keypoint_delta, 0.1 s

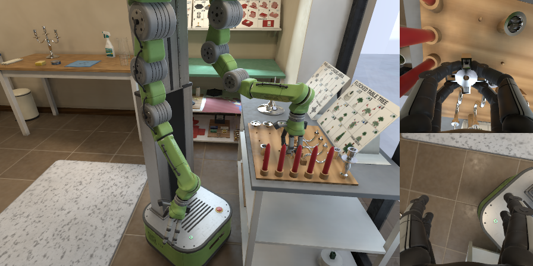R -142 877 709, -38 92 -13, -14 8 99, 126, tips 18 -74 147, 18 74 147, -18 74 147, -18 -74 147. L 384 577 868, 0 100 0, -6 0 100, 11, tips 19 13 146, 18 -14 146, -18 -14 146, -18 14 146. Base. Camera 1379, 0 49 87, 100 1 0

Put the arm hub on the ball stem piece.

R500500500500500500500500500t500500500i500500500m500500500r500500500 L524453523500501490498501511t499487494i500520491m500519491r500482492 B500500500
